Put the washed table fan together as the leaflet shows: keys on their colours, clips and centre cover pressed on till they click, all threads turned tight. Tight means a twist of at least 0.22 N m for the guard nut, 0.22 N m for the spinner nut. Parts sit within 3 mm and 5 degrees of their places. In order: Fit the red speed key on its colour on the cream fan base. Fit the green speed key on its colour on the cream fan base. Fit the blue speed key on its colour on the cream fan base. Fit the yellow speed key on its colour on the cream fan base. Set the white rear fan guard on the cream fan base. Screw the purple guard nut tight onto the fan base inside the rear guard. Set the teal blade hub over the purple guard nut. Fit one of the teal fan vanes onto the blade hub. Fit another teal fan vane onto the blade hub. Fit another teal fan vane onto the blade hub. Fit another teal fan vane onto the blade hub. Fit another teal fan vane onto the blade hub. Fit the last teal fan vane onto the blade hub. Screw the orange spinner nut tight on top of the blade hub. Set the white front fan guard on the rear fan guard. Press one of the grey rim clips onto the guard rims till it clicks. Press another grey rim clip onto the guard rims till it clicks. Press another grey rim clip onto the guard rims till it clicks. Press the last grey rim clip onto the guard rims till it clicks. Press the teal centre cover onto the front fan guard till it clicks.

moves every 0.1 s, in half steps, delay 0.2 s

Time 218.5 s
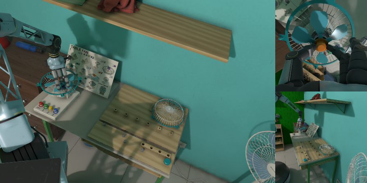C546 R397738499502600496542496410030t500473675i530598676m500527679r470598675e366602413

R500500497
hold
Rt500521493m500465484
Rt500507498m500487496
R500498497t500499500m500501500
R500496497
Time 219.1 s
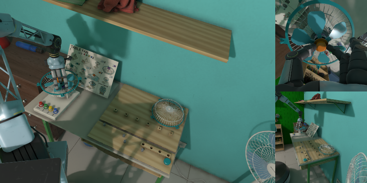C546 R397738499502600496540496408031t500473676i530598676m500527679r470598675e366602413

Rm500502500
R500496500t500500499
R500496500t500498500m500504500
R500496500t500495500i500509495m500505500r500509495
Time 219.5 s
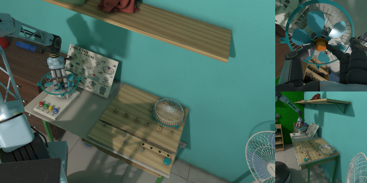C546 R397738499501600496539496408035t500470676i530598676m500528679r470598675e366601412

R501494499t500494500i500515491r500515491
R500486500t500497500i500519487m500502499r500519487
R500474500i500517488r500517488
R503470500i500512490r500512490
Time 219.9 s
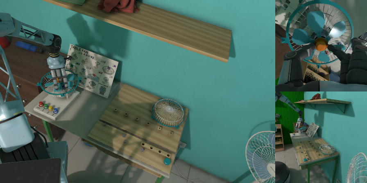C546 R397736499501600496539496408044t500465676i530611668m500533679r470611668e366601411

R506472500i500508494r500507494
R506484500r500504497
hold
Ri500501499r500501499
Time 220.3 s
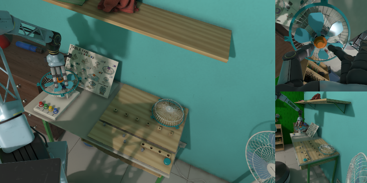C546 R397731499501600497539496408044t500465676i530623658m500533678r470623659e367598409

hold
hold
Rt500497501m500503501
Rt500483505m500516504
Rt500462505m500537504
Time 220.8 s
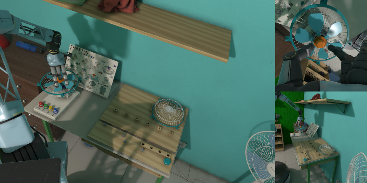C546 R397731499501600496539496408045t500465676i530625657m500533678r470624657e367598409

Rt500450500m500548500
Rt500460497m500542496
hold
Rt500486496m500510497
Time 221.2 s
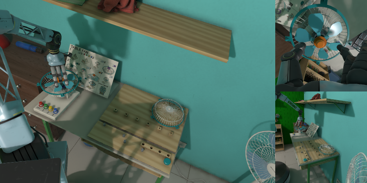C546 R397731499501600496539496408136t500421680i530625657m500580681r470624657e367598409

hold
hold
R518500498500488500500t500501499m500497500
R538500495500476500500t500506500m500493500
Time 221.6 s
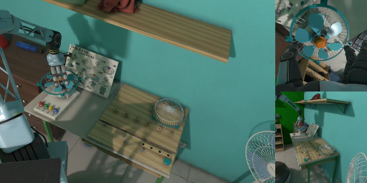C546 R397731499501600496539496408152t500408676i530625657m500590678r470624657e367598409

R561500492500468500500t500509500m500491500
R572500492500464500500t500510499m500490499
R585502490500460500500t500509499m500490499
R599504487500458500500t500508500m500490500
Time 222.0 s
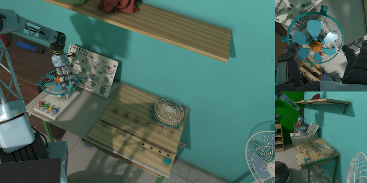C546 R408731498502600497557496418139t500417677i530625657m500580678r470624657e374596411

R609504486500454500500t500507500m500490500
R613502487501450501500t500507500m500489500
R616502487500446500500t500507499m500488500
R619502487500446500500t500507499m500488500
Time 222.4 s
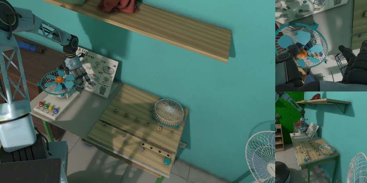C546 R432732495502600498583497445115t500427676i530625657m500565678r470624657e389592414

R617502486500442500500t500507499m500489500
R616504484499440501500t500508500m500489500
R617504486500438500500t500509500m500489498
R619506487501436501500t500509500m500488493e585500507
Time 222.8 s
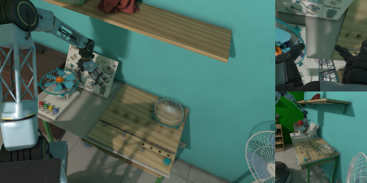C546 R455733492502600498599498483093t500435676i530625657m500552678r470624657e406590416

R617508486501434501500t500510500m500488488e588502504
R616510484500434500500t500510500m500489485
R614510486500432500500t500509500m500490489
R616512487500432500500t500509496m500490494
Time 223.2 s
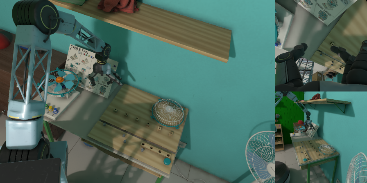C546 R479735489502600500596498529066t500446676i530625657m500535664r470624657e425591417

R617514486500432500500t500510491m500491498
R617516486500430500500t500511486m500494499
R616516484500430500500t500511486m500496500
R614518486501430501500t500510490m500498500
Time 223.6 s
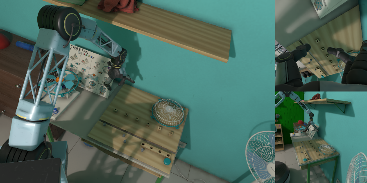C546 R503738487501600500570499571043t500459666i530625657m500526660r470624657e444594417

R614520486501430501500t500509495
R616522487500432500500t500507498
R614524486500432500500t500506500
R613526487500432500500t500498501i500499501m500497499
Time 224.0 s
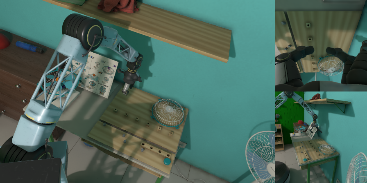C546 R523741484500600500534500594032t500469657i530625657m500525660r470624657e464600415

R614526486500434500500t500503501i500500501m500499500
R613526487500436500500m500501500
R613528487500438500500m500501500
R612528486501438499500
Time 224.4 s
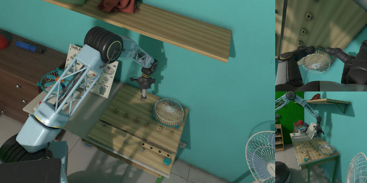C546 R546746481499600500488500599029t500471658i530625657m500524660r470624657e483611412

R609528486501442499500i500501499
R602526487501444499500
R596526490501446499500
R589524489501448499500
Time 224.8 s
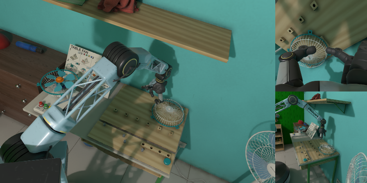C546 R568752479499600499448500586028t500473658i530623658m500524660r470624657e499624408

R579520490501452499500i500502498
R571518491501456499500
R562518493500460497500
R554520494499462499500
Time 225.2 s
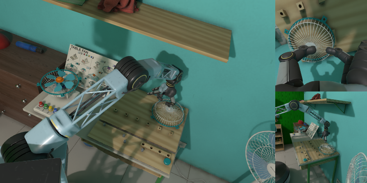C546 R585756477499600500422499563028t500473658i530623659m500524660r470624657e510638404

R544520495500468500500
R535520495501474499500
R523518497501484499500
R513516498
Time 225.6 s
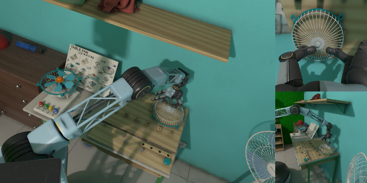C546 R594761476499600499410499543028t500473658i530623659m500524660r470624657e516649403

R506512500
hold
hold
hold
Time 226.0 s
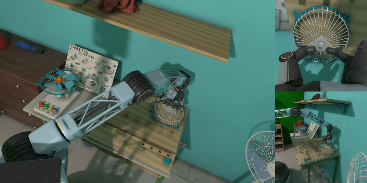C546 R596763475499600499408500540028t500473658i530623659m500524660r470624657e517652403

hold
R500512500
R501526501
R500536500
R500532500
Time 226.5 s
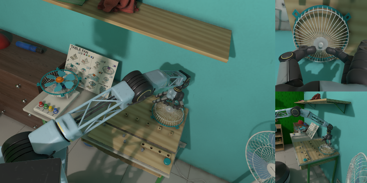C546 R596764475499600499408500540028t500473658i530623659m500524660r470624657e517653404

R499522499
R500516500
R500510500
hold
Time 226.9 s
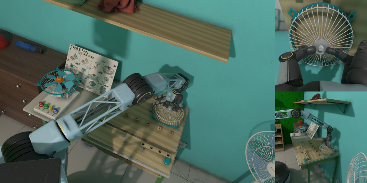C546 R596771476499600499408500540027t500473658i530623659m500524660r470624657e517657404

Rt500501500i500502498m500499500
Rt500504500m500496500
hold
Rt500504500m500496500
Rm500496501
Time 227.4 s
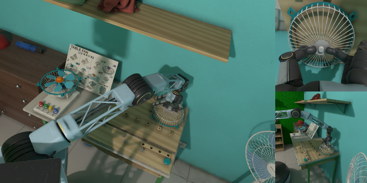C546 R596771476500600499408500540022t500476657i530622659m500521659r470624657e517657404

Rt500503501m500501501
Rt500503500
Rt500503500
Rt500504500
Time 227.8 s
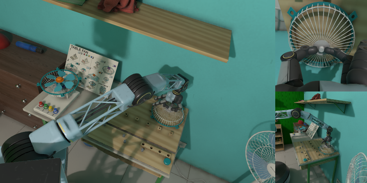C546 R596771476500600499408500540018t500479658i530622660m500520660r470624657e517657404

hold
Rt500503500
Rt500503500
hold
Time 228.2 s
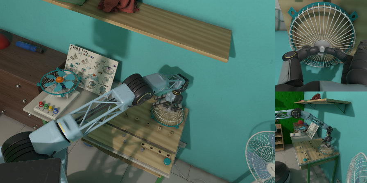C546 R596771476500600500408500540015t500483658i530622660m500522660r470624657e517657404

Rt500500499m500496498
Rt500505496i500499500m500487494r500495505
Rt500510493i500496504m500479489r500493506
Rt500511493i500493506m500479488r500493506
Rt500512493i500493505m500479489r500492506
Ri500493505r500492506
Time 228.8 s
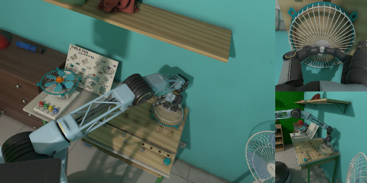C546 R596771476499600499408500540011t500484656i530618663m500519658r470620661e517657404

Ri500493505r500492506
Ri500493505r500492505
Rr500492505
R497490500t500512493i500498501r500493504
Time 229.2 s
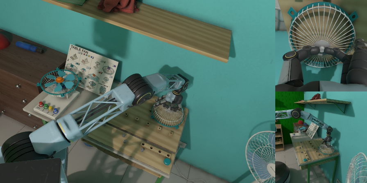C546 R596771476500600499408500540011t500484656i530609669m500519659r470610669e517657404

R494472500i500499500r500492505
R479452502
R452440501i500497502r500495503
R419440503i500494503r500498501
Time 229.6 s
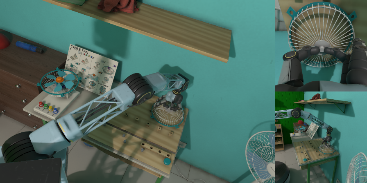C546 R595768476499600500408500540011t500484657i530607671m500518659r470603673e517652404

R391446503
R373450502
R364450502i500496502r500499500
R363450500500502503500
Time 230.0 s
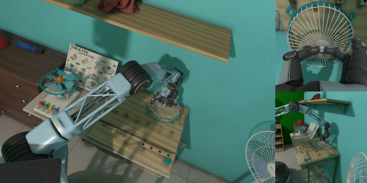C546 R578757476500600500408500540011t500484657i530601674m500518659r470600674e507629402

R361452502i500496502r500498501
R361454502i500497501r500497501
R360452503
R360452503i500497501r500497501
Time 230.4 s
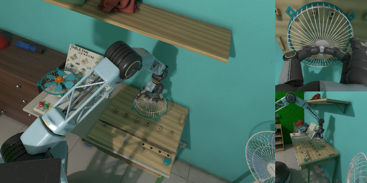C546 R547747476500600500409500541011t500484657i530597675m500518659r470598675e493609401

R363452503499500504500
R363452503
R363452503
R360452503500500503500
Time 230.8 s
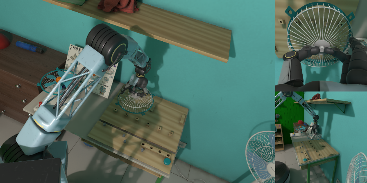C546 R519737476499600500409499541011t500484657i530595676m500518659r470596676e478594398

R360454503
R363456506
R362458510500500503500
R360462512
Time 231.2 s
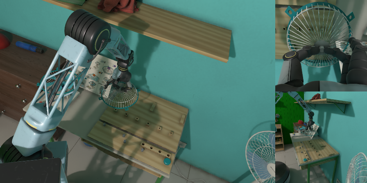C546 R495729477499600501409498541011t500484657i530595676m500518659r470596676e462583395

R359466513
R359470516500500503500
R359476522
R359482527
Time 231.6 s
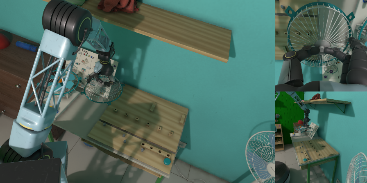C546 R467722479498600501409498542011t500484657i530595676m500518659r470596676e448577392

R359488533
R363494537500500503500
R370502541
R380508543
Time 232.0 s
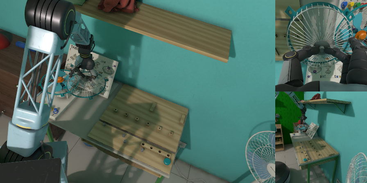C546 R438719485497600501409497542011t500484657i530595676m500518659r470596676e437576396

R390512541500498503500
R403510537
R417510531
R430512526
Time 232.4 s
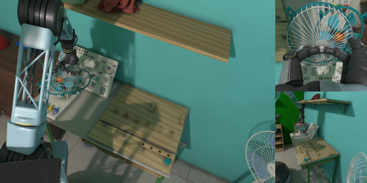C546 R412721494496600500409496541011t500484657i530595676m500518659r470596676e429580404

R441512523
R456516516
R472518509
R486516503
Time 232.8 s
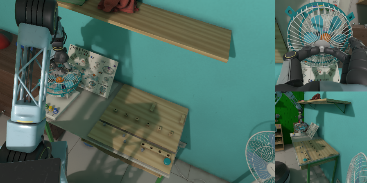C546 R401723499496600501409496541011t500484657i530595676m500518659r470596676e424584409

R496508501
R500500500501500501500
hold
R500498500
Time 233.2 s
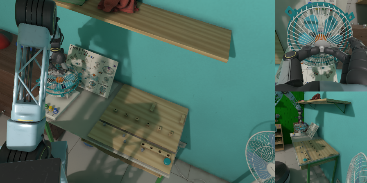C546 R398726499496600501409496541011t500484657i530595676m500518659r470596676e423585411

R500502500
R500514497501500504500
R501526496503500506500
R504528496
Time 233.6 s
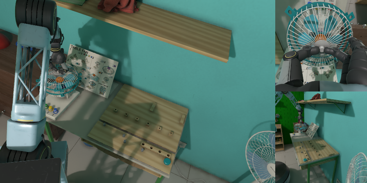C546 R398726500495600501409495541011t500484657i530595676m500518659r470596676e424585411

R501520499
R499510499
hold
R500500500
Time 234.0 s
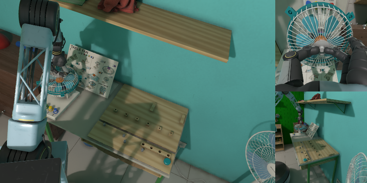C546 R398731499493600502409492541011t500484657i530595676m500518659r470596676e425587413

hold
hold
R500506500
R500510500
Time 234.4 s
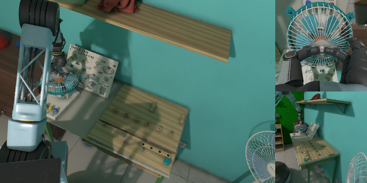C546 R398732499493600502409493541011t500484657i530595676m500518659r470596676e425587413

R500512500
R500510500
hold
hold
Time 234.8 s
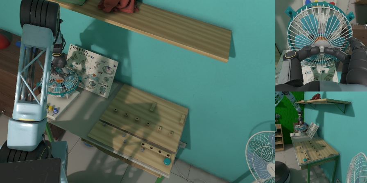C546 R398734499493600502409493541011t500484657i530595676m500518659r470596676e425588414

Rt500510494m500485492
R500500500t500503498m500494498
R500498500t500499500i500500501m500500501
Ri500501500m500501500
R500498500t500499500i500500499
R500498500t500498500i500499500m500501499
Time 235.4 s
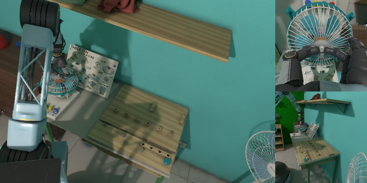C546 R398734499493600502409493541012t500483657i530595676m500519660r470596676e425588414

Rt500496500m500503500
R500494500t500491500i500510495m500507500r500510495
R500486500t500492501i500519489m500506501r500519489
R501476499i500523486m500503501r500519488
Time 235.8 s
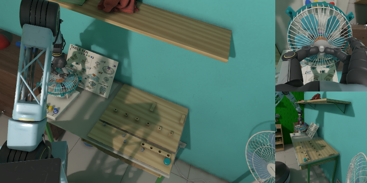C546 R398733499493600502409493541022t500478657i530599674m500523659r470600674e425588414

R501472499i500519487r500516489
R501476499i500512491m500499500r500512491
R500486500t500499500r500509493
R500494500i500504497
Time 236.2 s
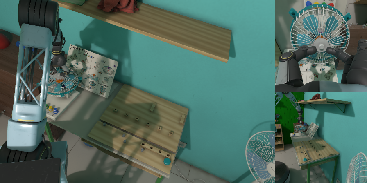C546 R398728499493600503409492541028t500474658i530621660m500525660r470619661e425585411

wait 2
Rt500499501r500501499
Rt500492508m500508507
Rt500475518m500528518
Rt500451520m500551519
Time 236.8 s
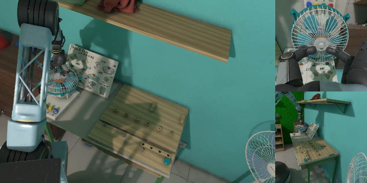C546 R398728499493600502409493541028t500473658i530625657m500525660r470624657e425585411

Rt500446512m500555510
hold
Rt500475496m500519497
Rm500506498
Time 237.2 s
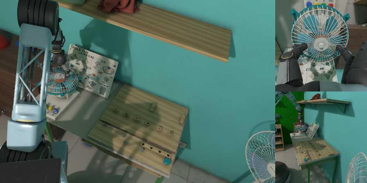C546 R398728499493600502409493541142t500418679i530625657m500584680r470625657e425585411

hold
R500498500t500500499m500499500
R501486499t500504500m500495500
R507476496500502500500t500508500m500492500
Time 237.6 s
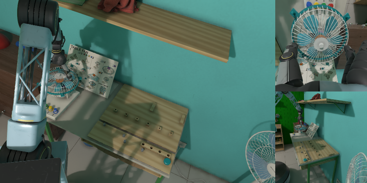C546 R398728499493600502409493541152t500408676i530625657m500590678r470625657e425585411

R517468488500504500500t500509500m500490500
R528472480500506500500t500510499m500490499
R539476474500506500500t500509499m500490499
R549482467499506499500t500507499m500490499
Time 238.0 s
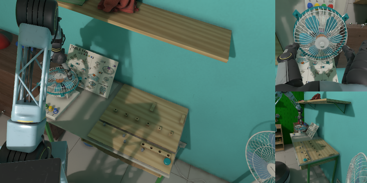C546 R400723497493600503410493543139t500417677i530625657m500580679r470625657e426582406

R555486464499506499500t500506500m500490500
R557492461499506499500t500506500m500489501
R559494460499506499500t500507500m500489501
R560496458499508499500t500508500m500488500
